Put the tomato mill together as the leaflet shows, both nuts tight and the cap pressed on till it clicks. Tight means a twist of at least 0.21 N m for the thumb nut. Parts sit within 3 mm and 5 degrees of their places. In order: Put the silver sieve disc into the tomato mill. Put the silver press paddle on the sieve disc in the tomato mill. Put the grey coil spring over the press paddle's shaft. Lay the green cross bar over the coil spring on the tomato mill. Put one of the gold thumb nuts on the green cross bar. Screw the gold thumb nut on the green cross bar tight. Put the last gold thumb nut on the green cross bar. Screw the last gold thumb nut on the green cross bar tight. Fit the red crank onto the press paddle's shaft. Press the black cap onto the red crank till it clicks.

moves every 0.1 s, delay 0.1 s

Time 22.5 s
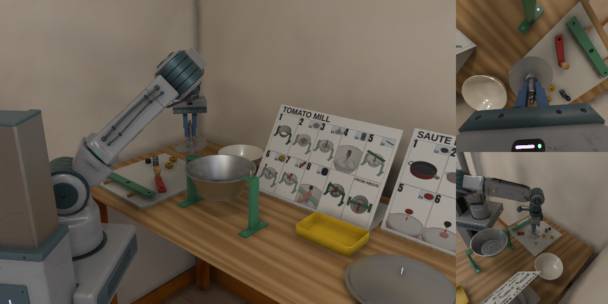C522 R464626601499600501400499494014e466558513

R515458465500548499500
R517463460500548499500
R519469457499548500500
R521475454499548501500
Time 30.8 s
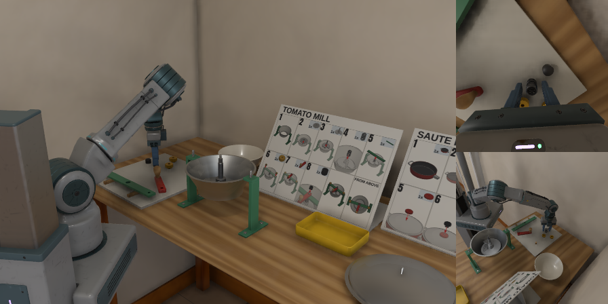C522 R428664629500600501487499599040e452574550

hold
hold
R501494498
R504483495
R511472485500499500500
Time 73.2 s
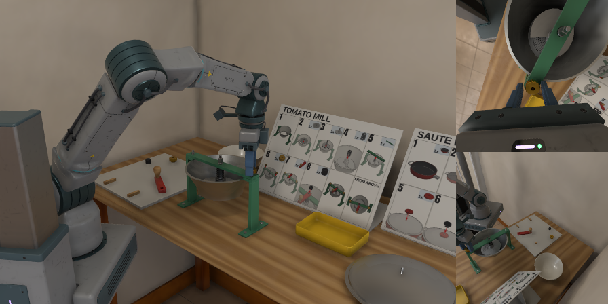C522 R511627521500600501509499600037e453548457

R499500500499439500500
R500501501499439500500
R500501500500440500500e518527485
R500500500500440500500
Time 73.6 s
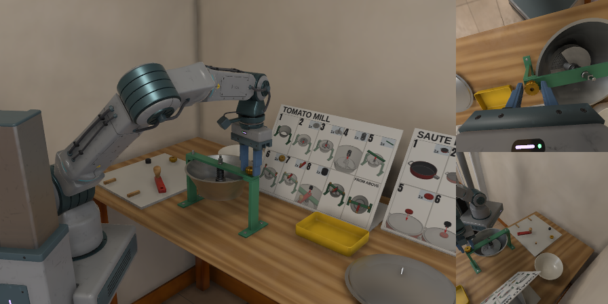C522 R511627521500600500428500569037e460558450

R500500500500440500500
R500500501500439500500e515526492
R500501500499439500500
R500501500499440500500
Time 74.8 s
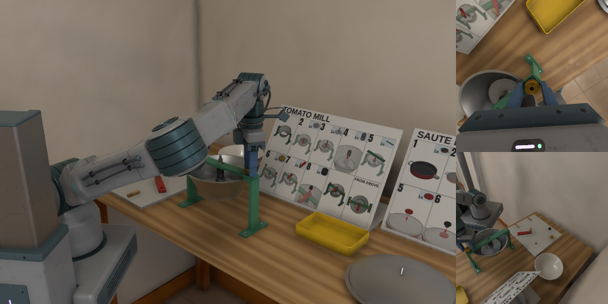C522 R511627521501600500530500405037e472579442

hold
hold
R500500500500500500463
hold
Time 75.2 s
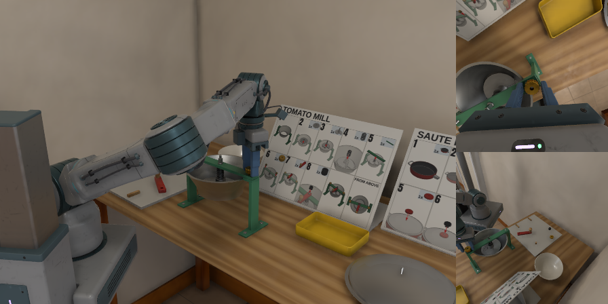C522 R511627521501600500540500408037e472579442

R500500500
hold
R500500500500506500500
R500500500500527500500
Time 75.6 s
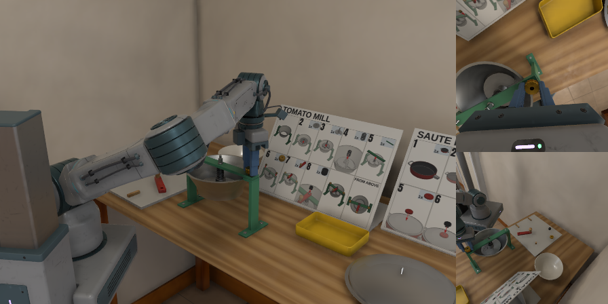C522 R511627521501600500540500408028e472579442

R500500500500549500500
R500500500500559500500
R500500499500561500500
R500500499500561500500
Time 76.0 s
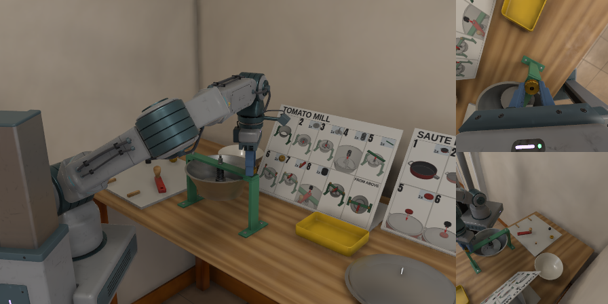C522 R511627521501600500471500404028e468571444

R500500499500561500500
R500499498500560500500
R500499498500560500500
R499499498499561500500
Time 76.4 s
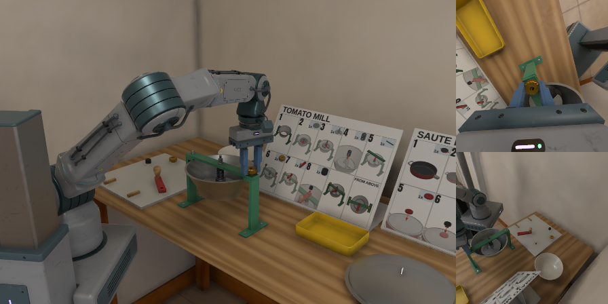C522 R511627522500600501404501473028e460557450

R499499498499561500500
R499499498499561500500
R499499498500561501500
R498499498500561501500
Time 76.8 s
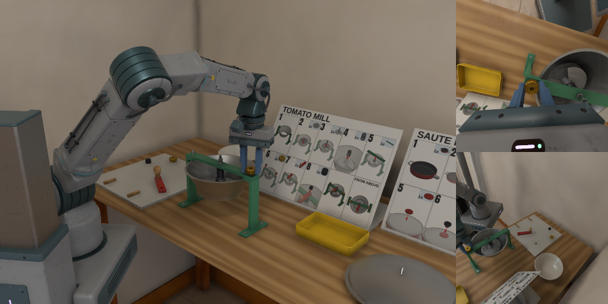C522 R511627522500600501419500558028e453548458

R498499498500560501500
R498499498500560501500
R498499498500561501500
R498499498500561501500
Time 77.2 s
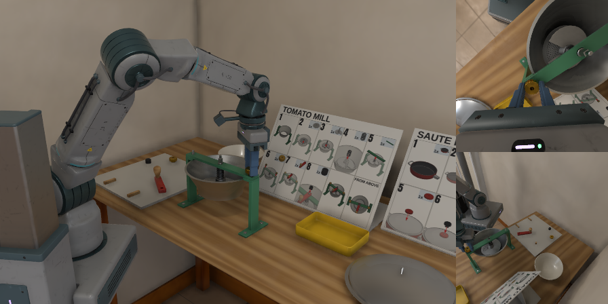C522 R511627522500600501483499599028e449543465

R498498499500561501500
R498498499500560501500
R498498499500560500500e492493511
R498498499500561500500e496497504
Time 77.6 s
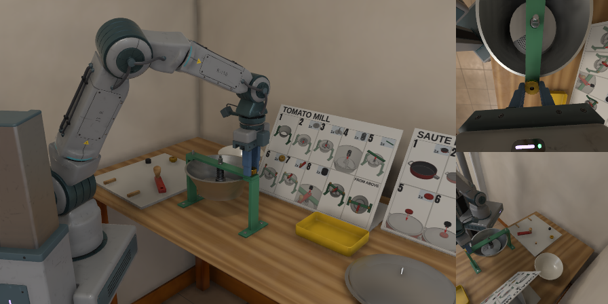C522 R511627521501600501566499575028e444538473

R499498499500561500500e498498502
R499498499500560500500e497498503
R499498499501555500500
R499498500501534500500e498499502
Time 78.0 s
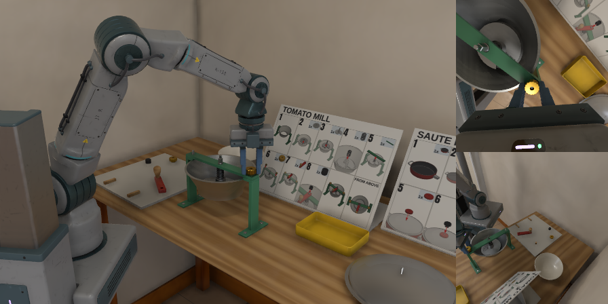C522 R511627521501600501600499496028e443537474

R499498500500512500500
hold
hold
R500498500500500500515
R500498500500500500509
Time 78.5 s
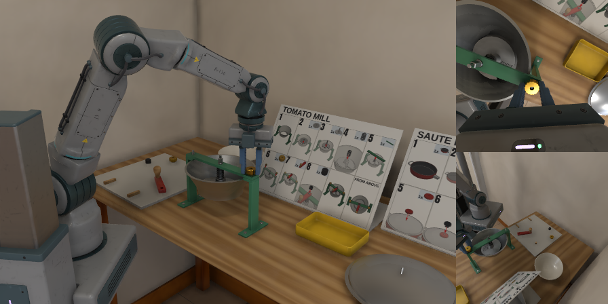C522 R511627521501600501597499477028e443537475

hold
hold
R499500500500494500500
R499500500500472500500
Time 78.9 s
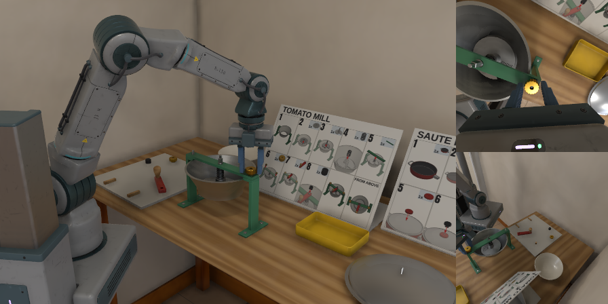C522 R511627521501600501597499476037e442537475

R500501499500451500500
R500501499500442500500
R500500500500440500500
R500500501499440500500
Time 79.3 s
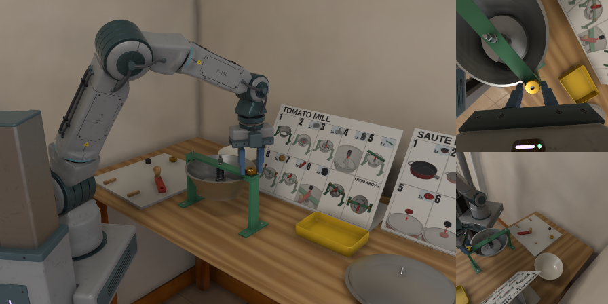C522 R511627521501600502594499535037e445539469

R500500500499440500500
R500501500500440500500
R500501500500440500500
R500500500500440500500
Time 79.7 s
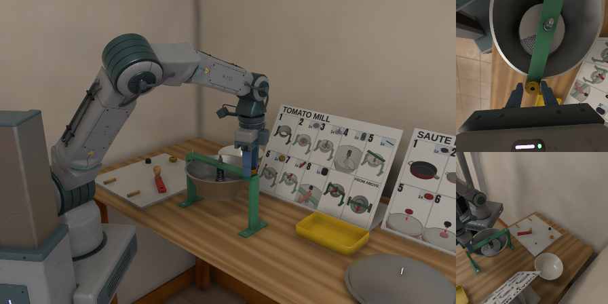C522 R511627521500600501532499595037e451546460

R500500500500440500500
R500500500499440500500
R500501500499440500500
R499501501500440500500
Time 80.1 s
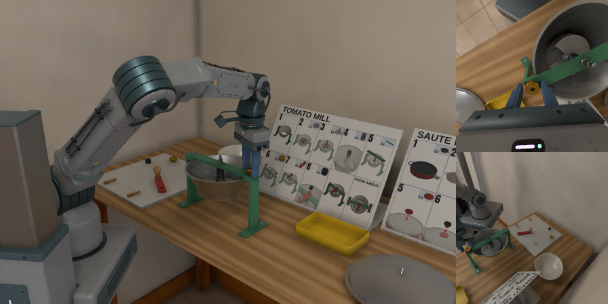C522 R511627521500600501446499584037e458555452

R500501500500440500500
R500500500500440500500
R500500501499440500500e516526490
R500500500499440500500
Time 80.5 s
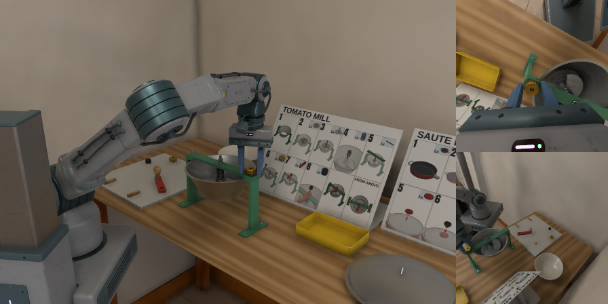C522 R511627521500600500401500512037e464564446

R500501500500440500500
R499500501500440500500e513525494
R499500501500446500500
R500501501500467500500
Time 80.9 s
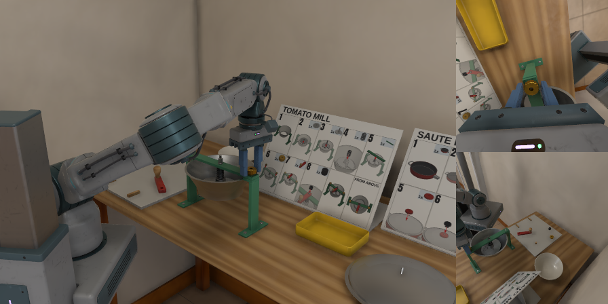C522 R511627521501600500428501431037e470575443

R500500500
hold
hold
R500500500500500500463
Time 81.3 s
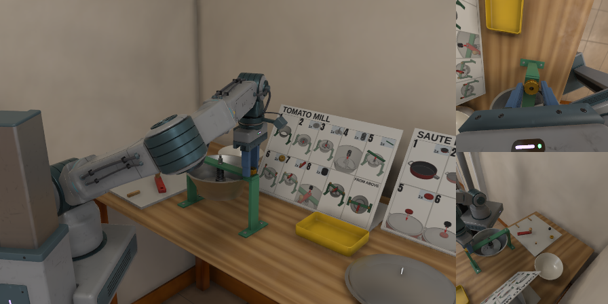C522 R511627521501600500451501413037e472578443

hold
hold
hold
R500500499500506500500
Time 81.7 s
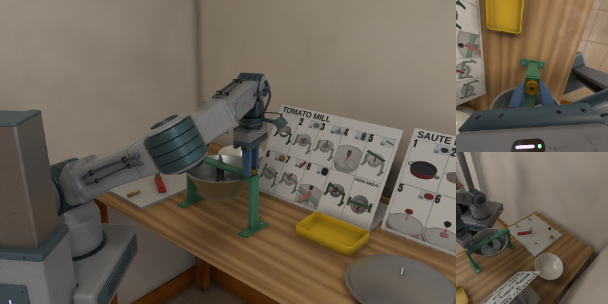C522 R511627521501600500451501413029e472578443

R500500499500526500500
R499500499500547500500e492483504
R499500499500557500500
R499500499500559500500
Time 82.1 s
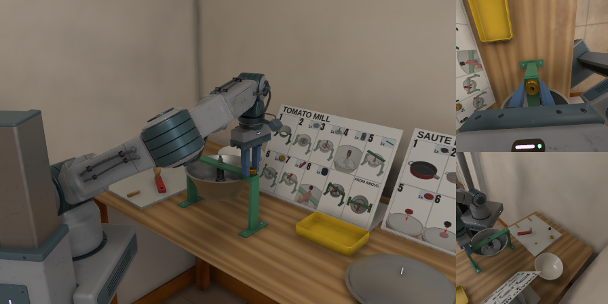C522 R511627521501600500424501435029e470575443

R499500499500559501500
R499500499500559501500e486477509
R499500498499559500500
R499500498500559501500
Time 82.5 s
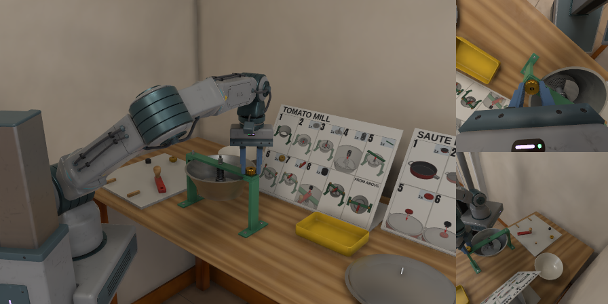C522 R511627521500600501401500515029e464564447

R499500498500559501500
R499499498500559501500e485477514
R498499499499559501500
R498499499500559501500
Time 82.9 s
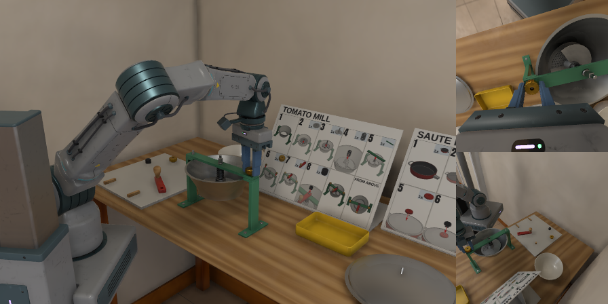C522 R511627522500600501456499590029e456552454

R498499499500559501500
R498499499500559500500
R498499499500559500500
R499499499500558500500
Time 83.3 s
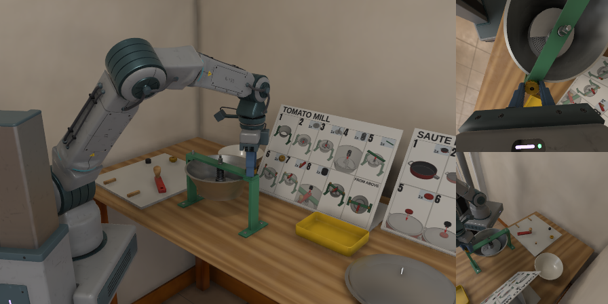C522 R511627521500600501529499596029e451545461

R499499499500550501500
R499499499500541500500
R499499499500534500500
R499498499500529500500
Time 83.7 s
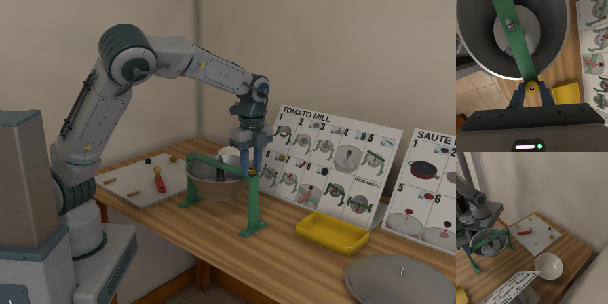C522 R511628521501600501585499552029e447540468

R499498499500524500500
R499498499500520500500
R499498499500514500500
R499499500500510500500
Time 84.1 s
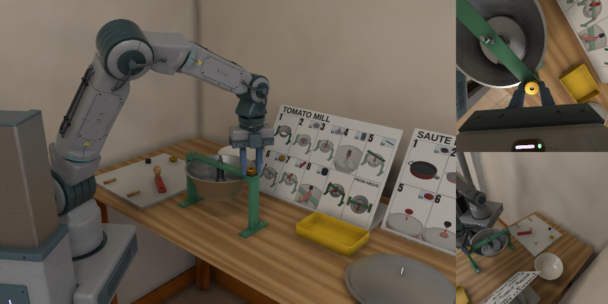C522 R511628521501600501598499519029e445539471

R499499500500508500500
R499499500500507500500
R499499499500507500500
R499499500500507500500
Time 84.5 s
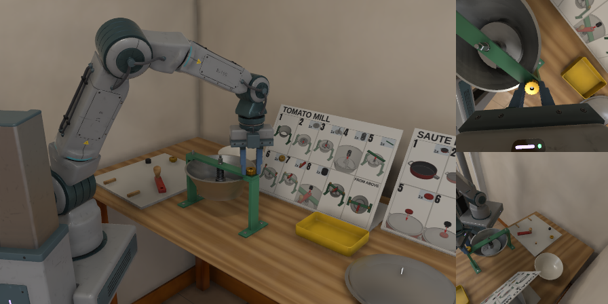C522 R511628521501600501600499507028e444538472

R499499500500507500500
R500500500500498500500
hold
hold
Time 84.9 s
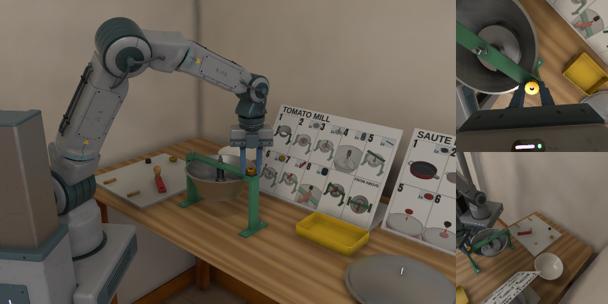C522 R511628521501600501600499502028e444538472

hold
hold
R500500500500499500515
hold
hold
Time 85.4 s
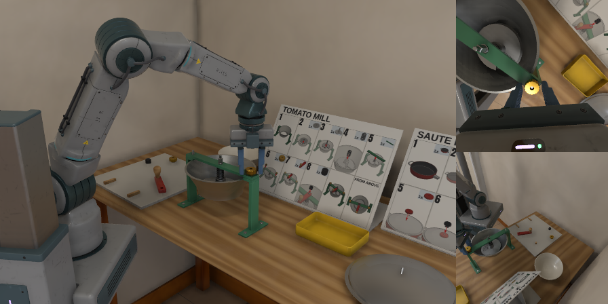C522 R511628521501600501600499504043e444538472

hold
R499493500
R499481501
R494473510500498500500
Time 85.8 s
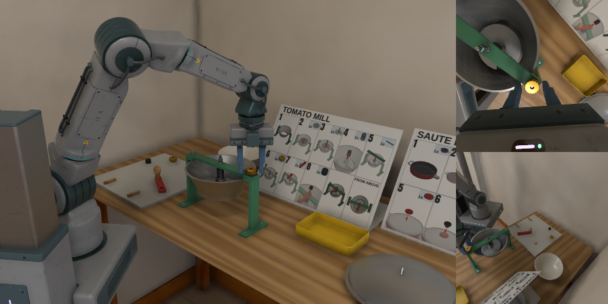C522 R511626521501600501600499505043e444538472

R486472525500493500500
R477479541500485500500
R471488551500474500500
R469496555500466500500
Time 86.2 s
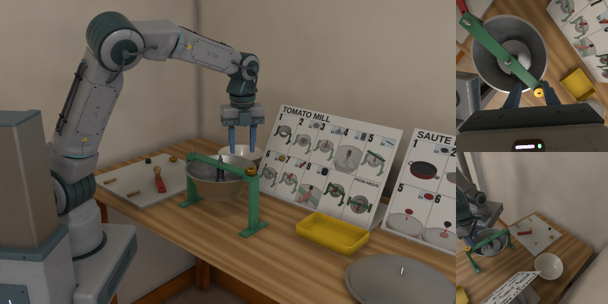C522 R504615534501600501598499521043e440535476

R469500556500462500500
R468503556500461500500
R468505557500460500500
R468508557500460500500
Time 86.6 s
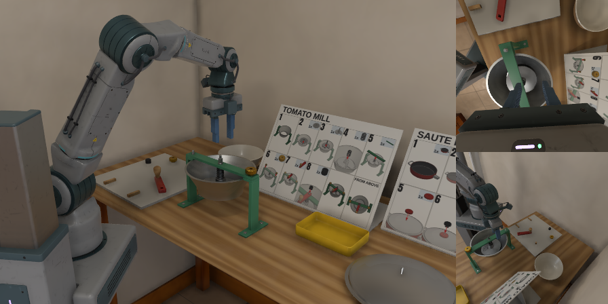C522 R490616557501600501572499570043e445537482

R469510556500460501500
R469515554500461500500
R470520553500461500500
R469524552500460500500
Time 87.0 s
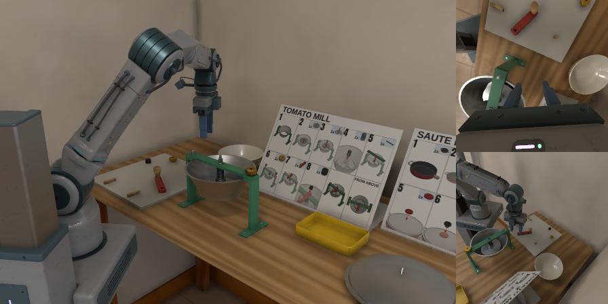C522 R477621581500600501521499598043e456545494

R470527552500460500500
R471527551500461500500
R471527551501461500500
R471527551501461500500
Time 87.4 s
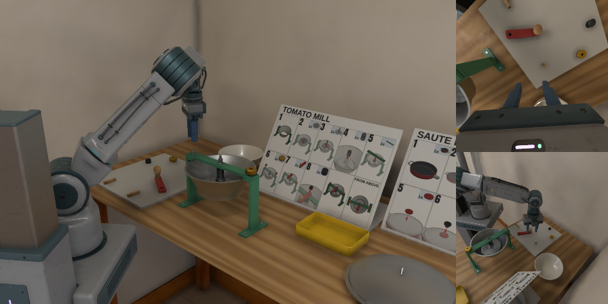C522 R464632603499600500463500593043e465558513

R471527551500460500500
R471528551500460500500
R471530550501461500500
R474531545501465500500
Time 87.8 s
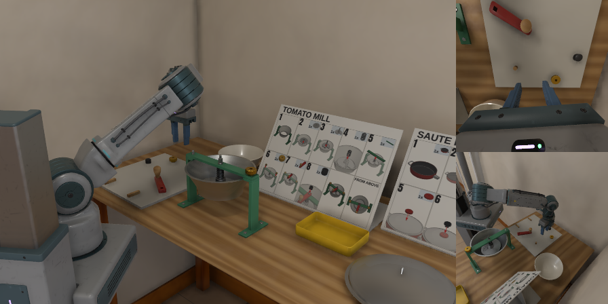C522 R451644624499600500417499556043e465573536

R478530538501471499500
R485526527501480499500
R492519515501490500500
R498511506
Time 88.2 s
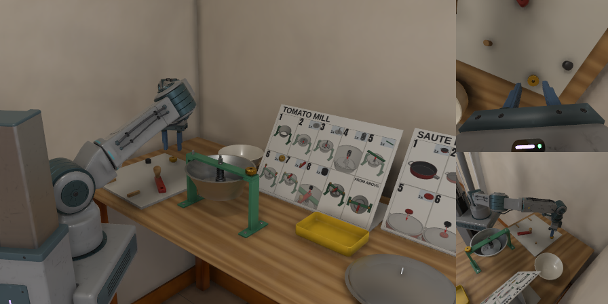C522 R443656639500600500402500521043e459587552

R500504501
R500501500
R501500500500500500500
hold
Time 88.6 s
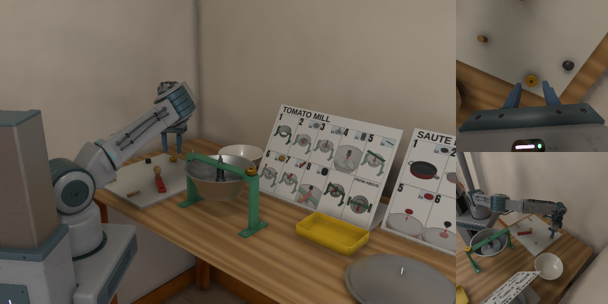C522 R442657640499600500402499521043e459589554

hold
R500506500
R500512500
R500516500500501500500
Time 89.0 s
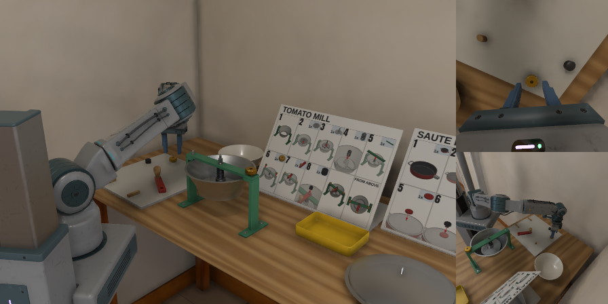C522 R443659640499600500402499521043e459589554

R500516500
R500513500
R500510500
hold
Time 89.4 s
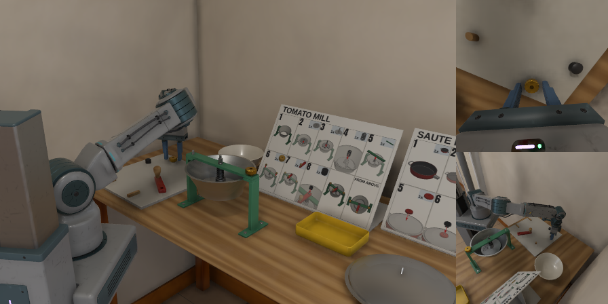C522 R443665640499600500402499522043e459592555

hold
R500500500
hold
R500500500500500500460
R500500500500500500460
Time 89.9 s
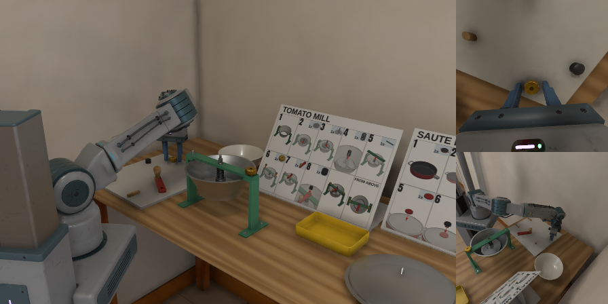C522 R443666640499600500402499522043e460593555

R500500500500500500468
hold
R500498499
R501488496
R503477491500499500500
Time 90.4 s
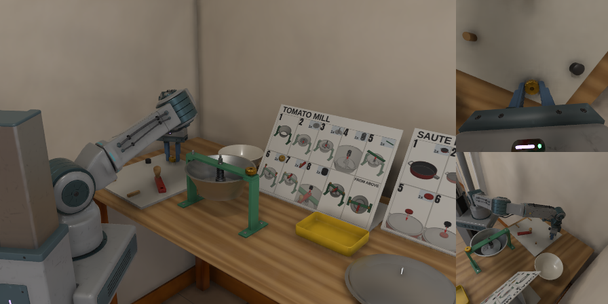C522 R443666640499600500402499521028e460593555

R506470481500492500500
R509468471500483500500
R512467462500471500500
R512467459499460501500
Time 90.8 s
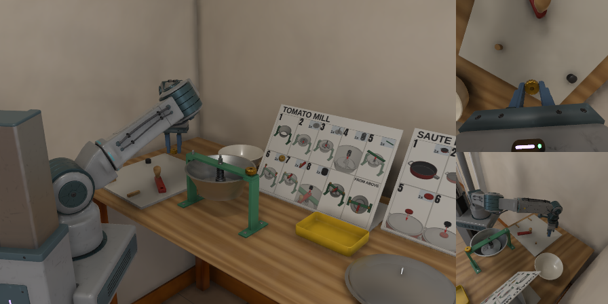C522 R446653630500600501400500504028e464585547

R512468459499455501500
R512468458499454501500
R513468457499454500500
R513469457499454500500
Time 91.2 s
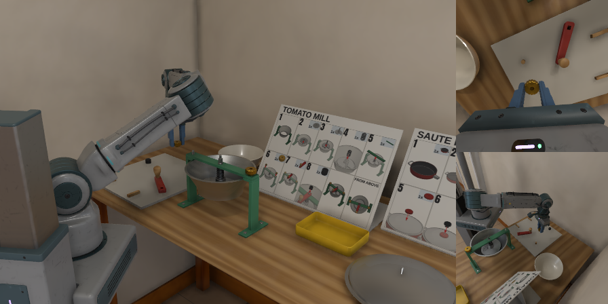C522 R451640612500600500418500443028e472577529

R513470457499454501500e516498460
R513470457499454501500e516502460
R513470456499454501500e514503460
R513471456499454500500e512504460
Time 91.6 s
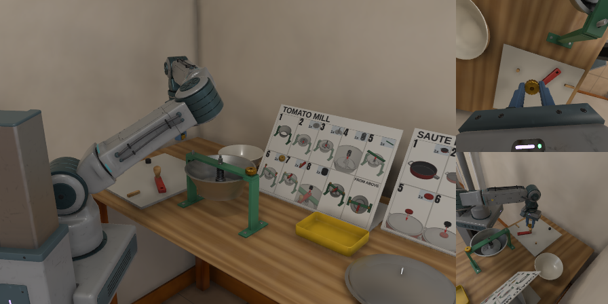C522 R457627594500600500472500404028e479575511

R514473455500453500500e506497456
R514475454500453501500e501493454
R514479453500454501500e498491452
R514487454500456500500e495492451
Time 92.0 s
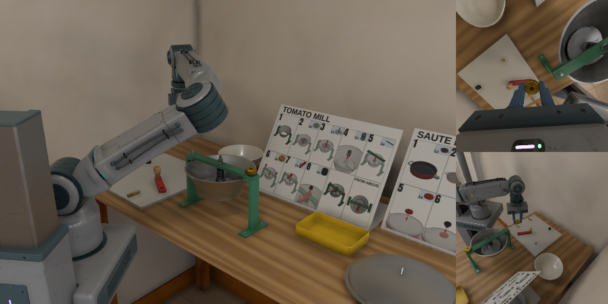C522 R462616575501600501539500408028e482574493

R512500460500463500500e496497457
R509511468499471500500e497501465
R506516481499484500500e499503478
R503515491500494500500e501505490
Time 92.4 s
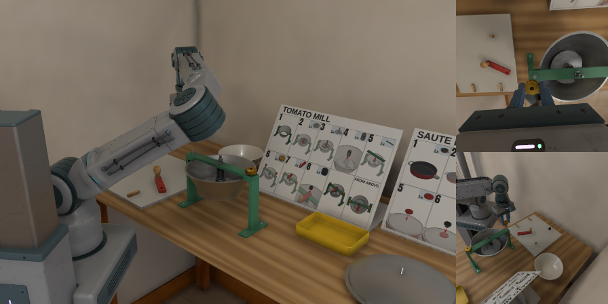C522 R467617559501600500578499438028e480573474

R501509498e501504497
hold
hold
hold
hold
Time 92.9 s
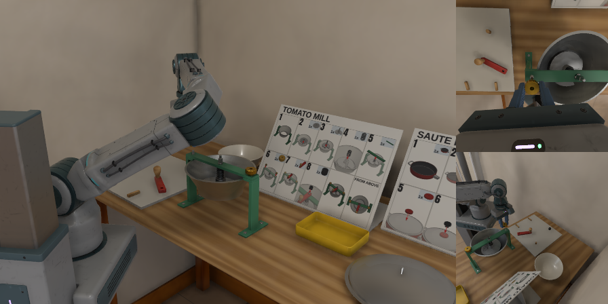C522 R468620558501600501579500439028e480574471

R501501502
R502503503
R503504503
R502503503
R501504502
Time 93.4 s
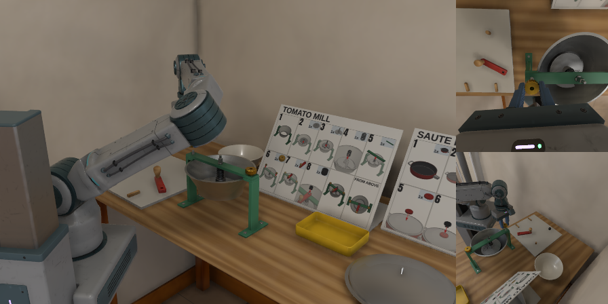C522 R469621559501600501579500439028e481574472

R501505501
R500506500
R500505500
R500505500
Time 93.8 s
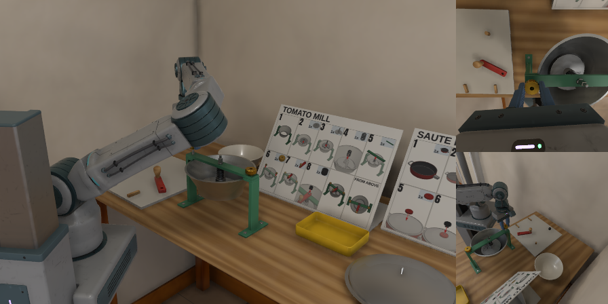C522 R469623559501600501579500439028e481575473

R500505500
R500505500
R500505500
R499506500
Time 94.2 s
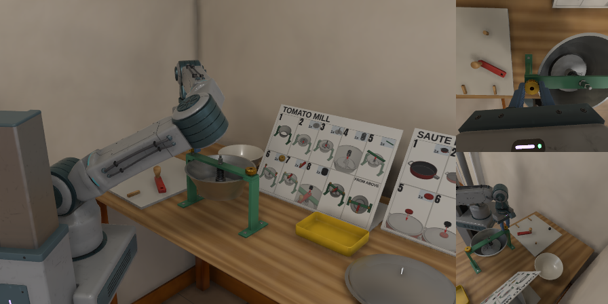C522 R469626559501600501579500439028e482576472

R499506500
R500500500
hold
hold
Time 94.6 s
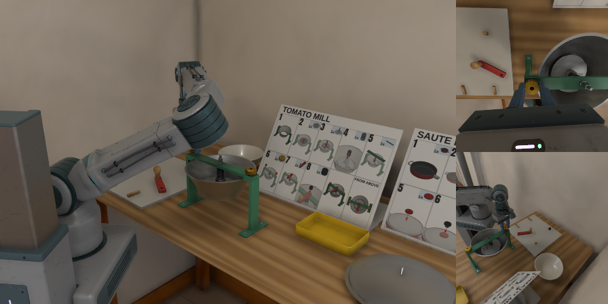C522 R469626559501600501579500439028e482576472

hold
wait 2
R499500500500525500500
R499500500500550500500
R499500500500560500500e480470497
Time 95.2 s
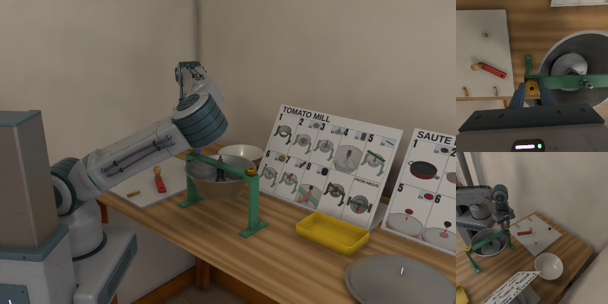C522 R469626559501600501571500429028e480574472

R499500499500560500500
R500499499500561500500
R500499499500561500500
R500499499500561500500e473470503
